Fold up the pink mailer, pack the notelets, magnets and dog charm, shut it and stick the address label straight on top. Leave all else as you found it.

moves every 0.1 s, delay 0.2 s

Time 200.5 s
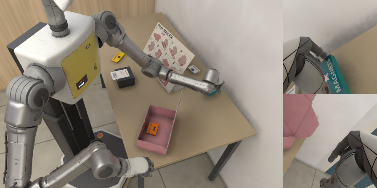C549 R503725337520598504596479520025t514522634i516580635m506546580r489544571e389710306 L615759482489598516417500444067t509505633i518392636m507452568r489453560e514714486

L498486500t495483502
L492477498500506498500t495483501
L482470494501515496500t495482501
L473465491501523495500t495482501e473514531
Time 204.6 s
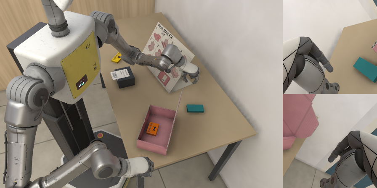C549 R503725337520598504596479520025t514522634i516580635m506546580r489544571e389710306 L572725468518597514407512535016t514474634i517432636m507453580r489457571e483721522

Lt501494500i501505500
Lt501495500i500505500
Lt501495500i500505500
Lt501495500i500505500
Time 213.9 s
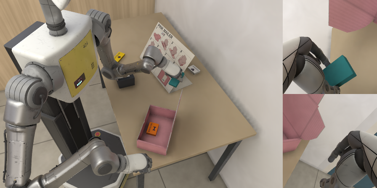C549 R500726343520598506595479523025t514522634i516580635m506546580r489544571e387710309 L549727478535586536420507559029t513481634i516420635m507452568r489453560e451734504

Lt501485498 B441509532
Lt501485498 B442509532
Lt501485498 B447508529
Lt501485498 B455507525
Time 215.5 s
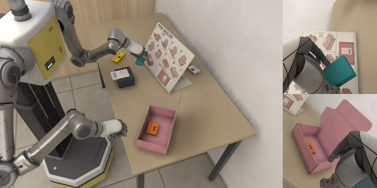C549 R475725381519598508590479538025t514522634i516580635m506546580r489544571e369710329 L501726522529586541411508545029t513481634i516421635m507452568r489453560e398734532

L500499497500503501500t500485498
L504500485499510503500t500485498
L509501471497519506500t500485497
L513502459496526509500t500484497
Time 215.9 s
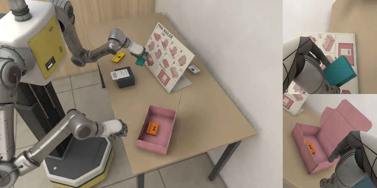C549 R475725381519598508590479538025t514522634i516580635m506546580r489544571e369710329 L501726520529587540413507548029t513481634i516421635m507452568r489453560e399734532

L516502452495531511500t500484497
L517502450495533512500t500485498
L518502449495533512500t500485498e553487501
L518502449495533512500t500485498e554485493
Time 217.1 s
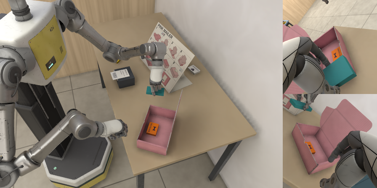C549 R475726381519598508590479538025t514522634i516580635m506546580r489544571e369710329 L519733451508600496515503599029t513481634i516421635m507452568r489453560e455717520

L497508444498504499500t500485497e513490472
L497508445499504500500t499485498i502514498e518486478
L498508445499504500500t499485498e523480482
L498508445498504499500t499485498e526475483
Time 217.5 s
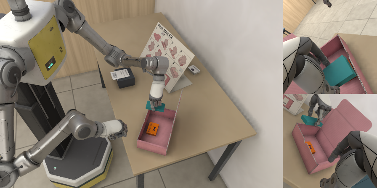C549 R475726381519598508590479538025t514522634i516580635m506546580r489544571e368710329 L519736426508600494522504597029t513481634i516420635m507452568r489453560e461713508

L498507448498504499500t500485497i502515497e525473482
L498506457498503500500t500485497e522475481
L498504469498502500500t500485497e513482482
L499501484t499485497
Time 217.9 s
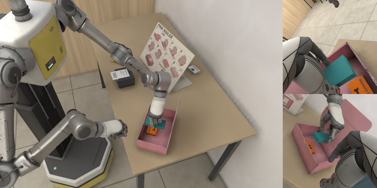C549 R475726380519598508590479538025t514522634i516580635m506546580r489544571e368710329 L518740406508599493528505596028t513481634i516420636m507452568r489453560e470704501

Lt499485497
Lt499485497
Lt500485497
Lt500485497
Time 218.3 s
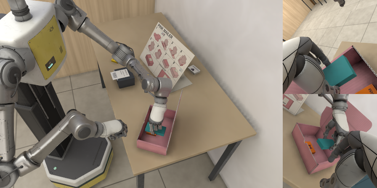C549 R475726381519598508590479538025t514522634i516580635m506546580r489544571e368710329 L518741399507599491529506595028t513481634i517420635m507452568r489453560e473699497

Lt500485497
L500505500t500485498
L502513499499500500500t500485498
L504521498t500485498
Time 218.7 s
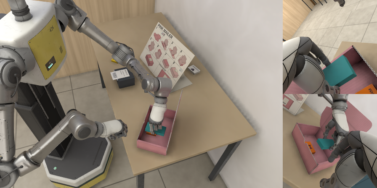C549 R475725380519598508590479538025t514522634i516580635m506546580r489544571e368710329 L518741399508599491529506595028t513481634i517420635m507452568r489453560e473700497

L505526497498500500500t500485497
L506528496t500485497
L505529496498500500500t500485497
L504524498t500485497
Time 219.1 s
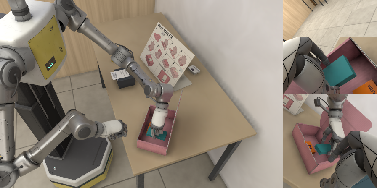C549 R475726380519598508590479538025t514522634i516580635m506546580r489544571e368710329 L521751397507599489529508595029t513481634i517421635m507452568r489453560e472700494

L502519499t500485497
L501514501t500485498
L500511501t500485498
L500508501t500485498
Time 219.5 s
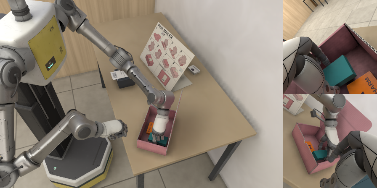C549 R475725380519598508590479538025t514522634i516580635m506546580r489544571e368710329 L522762396506599488529509595029t513481634i517421635m507452568r489453560e470700488

L499507501t500485497
L499504501t500485497
Lt500485497
Lt500485498
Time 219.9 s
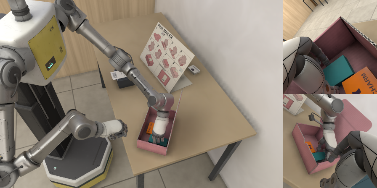C549 R475725381519598508590479538025t514522634i516580635m506546580r489544571e368710329 L523766396507599488529509595028t513481634i517421635m507452568r489453560e470700486

Lt500485498
Lt501487498i501513497
L499500502t500494499i500506499
L499499503t500500499i500499500
Lt500501500
L500498503t500501500
L499492503t500501500i501500500
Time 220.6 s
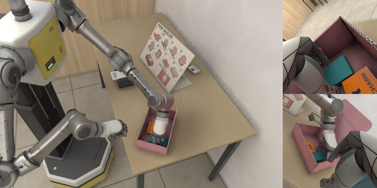C549 R475726380519598508590479538025t514522634i516580635m506546580r489544571e368710329 L523766396507599488529509595030t513482633i516418635m507452568r489453560e470700486

L498486504t500502500i500499500
L497478506t499505500i500494500m500501502r500501502
L496470509501500500500t499508501i500490500m500501506r500502505
L494462512502500500500t498510501i499489500m500500506r500501506
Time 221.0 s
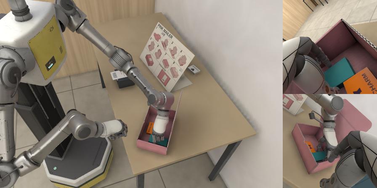C549 R475726380519598509590479538025t514522634i516580635m506546580r489544571e368710329 L523762397507599488529509595033t513484633i517418636m507452568r489453560e470701490

L492457514502500500500t498511500i499489500m500500507r500501506
L491460520503499500500t498511500i499489500m500500506r500501505
L491467529503498500500t498509500i500490500r500502504
L491478541502497500500t499505500m499500503r500501503
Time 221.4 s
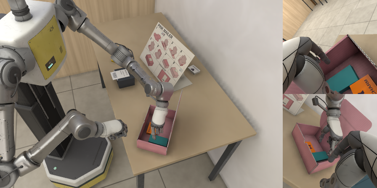C549 R475725381519598509590479538025t514522634i516580635m506546580r489544571e368710329 L520746402508599491529507596052t511496634i516403636m507452576r489455567e472701500

L490489553501495500500
L489495559501494501500
L488497561501494501500
L489497560501494501500
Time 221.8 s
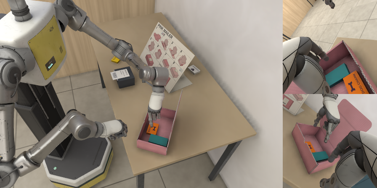C549 R475726380519598509590479538025t514522634i516580635m506546580r489544571e368710329 L517738418510599494524504597063t510503634i516395636m506453580r489457571e470704514

L489497560501494501500
L489497560501494501500
L490497560501494501500
L490496560501494501500e475497544
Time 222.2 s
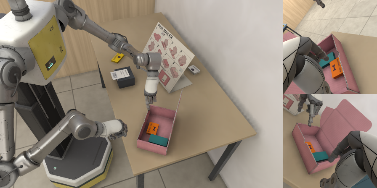C549 R475725381519598509590479538025t514522634i516580635m506546580r489544571e368710329 L512736444510599495514503599063t510503634i516395636m506453580r489456571e461707537

L489496559501494501500
L489497559501494501500
L489497560502494500500
L489497560502494500500
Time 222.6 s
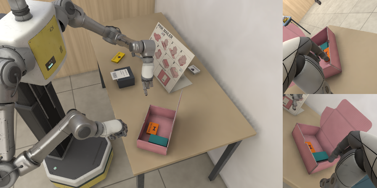C549 R475725381519598509590479538025t514522634i516580635m506546580r489544571e368710329 L507735473510599497504503600063t510503634i516395636m506453580r489456571e446705563

L490496559501494501500e467485536
L488498557501493501500
L485499555501492500500
L478503552501488500500
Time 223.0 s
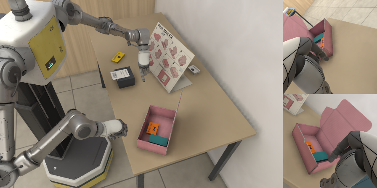C549 R475725381519598508590479538025t514522634i516580635m506546580r489544571e368710329 L503733496510599499496501600063t510503634i516395636m506453580r489456571e435700576

L470507547501484500500e442493522
L465510545501482500500e436497515
L464511544501481500500e434497510
L465511543502480499500e434496504
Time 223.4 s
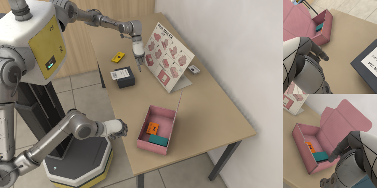C549 R475725381519598508590479538025t514522634i516580635m506546580r489544571e368710329 L494735519510599502478501598063t510503634i516395636m506453580r489456571e413694589

L465511543502480499500e434496498
L465511543501481499500e436496493
L465511543501481500500e438496488
L465511543501481500500e441496484
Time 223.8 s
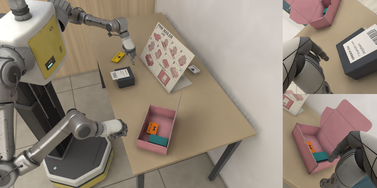C549 R475725381519598508590479538025t514522634i516580635m506546580r489544571e369710329 L479739538510599506451500587063t510503634i516395636m506453580r489456571e383692591

L465511543501480499500
L464512544501480499500
L464511544501481500500
L469510539501483500500
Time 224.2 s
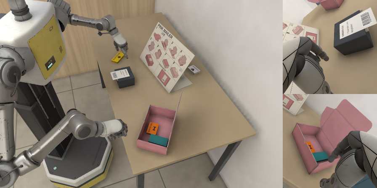C549 R475725381519598508590479538025t514522634i516580635m506546580r489544571e369710329 L464744558509599508428501569063t510503634i516395636m506453580r489456571e357690585

L475509531501486500500
L484506519501491500500
L493502508
L498500501501499500500
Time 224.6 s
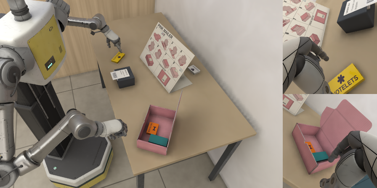C549 R475725381519598508590479538025t514522634i516580635m506546580r489544571e369710329 L449749576507599511412500547063t510503634i516395636m506453580r489456571e339686576

hold
hold
hold
hold
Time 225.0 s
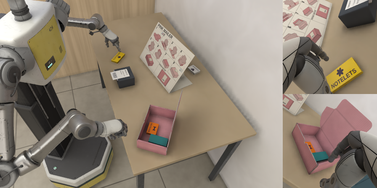C549 R475725381519598508590479538025t514522634i516580635m506546580r489544571e369710329 L449749577506599512411500546063t510503634i516395636m506453580r489456571e339687575

hold
L500500499
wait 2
L505508499e506511496
L510518498t500497500i500503500
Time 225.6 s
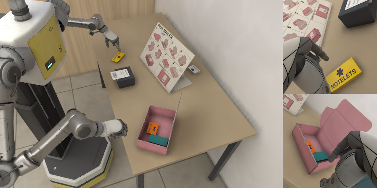C549 R475725381519598508590479538025t514522634i516580635m506546580r489544571e369710329 L449749577506599512411500546063t510503634i516395636m506453580r489456571e339687575

L514524497500499500500t501496500i500504500
L514527497i500504500
L509526498t501496500i500504500
L502522500t501496500i500504500
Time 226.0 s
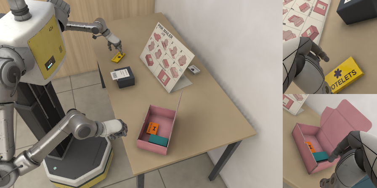C549 R475725381519598508590479538025t514522634i516580635m506546580r489544571e369710329 L454758576506599512411500545058t510500634i516399636m506453580r489456571e343693573

L499517500t501496500
L499513499t501496500i500503500
L499507499t501496500i500503500
Lt501496500i500504500
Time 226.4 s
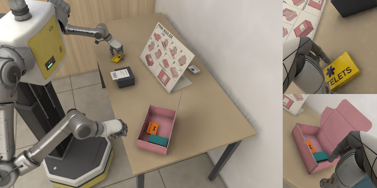C549 R475725381519598508590479538025t514522634i516580635m506546580r489544571e369710329 L455767576506599512411500545051t511495634i516403636m506453580r489456571e347699571

Lt500496500i500504500
Lt501496500
Lt501496500i501505500
hold
Lt501497500i501505500
Lt500497500i500505500
Li500506500
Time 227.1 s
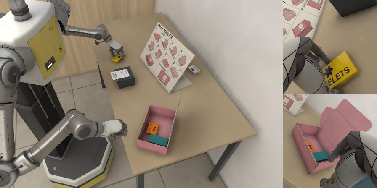C549 R475725381519598508590479538025t514522634i516580635m506546580r489544571e369710329 L455768575507599512411501545041t512487634i516407635m506453580r489456571e347699570

Lt500497500
Li500506500
hold
Li501506500
Lt500503500i501506500
hold
Li501505500
Li501505500
Lt500501500
Lt500501500
Li501505500
Lt500501500
Lt500501500i500505500
Lt500501500i500505500
L499500500500500500500t500501500
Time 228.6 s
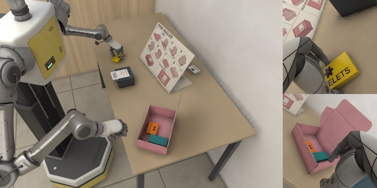C549 R475725381519598508590479538025t514522634i516580635m506546580r489544571e369710329 L456768575507599512411501545040t512489634i516414635m506453580r489456571e347699570

Lt500501500i501505500
Lt500501500i501505500
hold
Lt500497500i500497500
Lt500501500i500488500
Lt499504500i500482500
Lt499508500i501479499
Lt498510500i501480498
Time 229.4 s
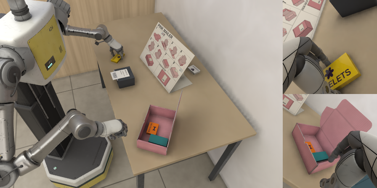C549 R475725381519598508590479538025t514522634i516580635m506546580r489544571e369710329 L456768575507599512411501545039t512489634i516415635m506453580r489456571e347699570

Lt498510500i500490499
Li500501501
Lt500502499
Li500505501
